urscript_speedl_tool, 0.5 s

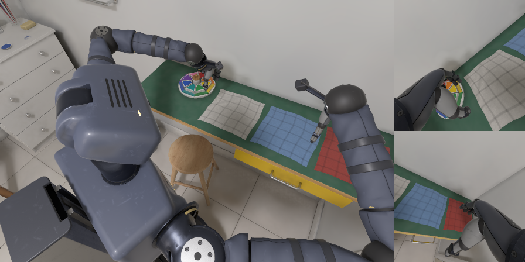R 360 536 402, 0 100 -1, 74 0 67, 96, tips 15 -12 123, 21 106 124, 4 106 125, -12 105 122, -28 101 104. L 34 656 764, -1 100 -3, -56 -3 -83, 65, tips 15 -7 124, 23 -87 125, 7 -87 126, -10 -40 66, -22 -39 59. Base. Camera 1643, -4 80 60, 100 5 0

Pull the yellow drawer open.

speedl(in_tool([0.000, -0.016, 0.037, -0.08, 0.00, -0.03]), a=5) # right
rq_move(54) # right
set_thumb([0.000, 0.033, 0.004]) # right
set_index([0.000, -0.029, 0.003]) # right
set_middle([0.000, -0.021, -0.001]) # right
set_ring([0.000, -0.021, 0.000]) # right
set_little([0.001, -0.014, 0.007]) # right
speedl(in_tool([0.000, 0.000, 0.000, 0.00, 0.00, 0.00]), a=5) # left
rq_move(83) # left
set_thumb([0.000, 0.000, 0.000]) # left
set_index([0.000, 0.000, 0.000]) # left
set_middle([0.000, 0.000, 0.000]) # left
set_ring([0.000, 0.000, 0.000]) # left
set_little([0.000, 0.000, 0.000]) # left
set_base([0.000, 0.000, 0.000])
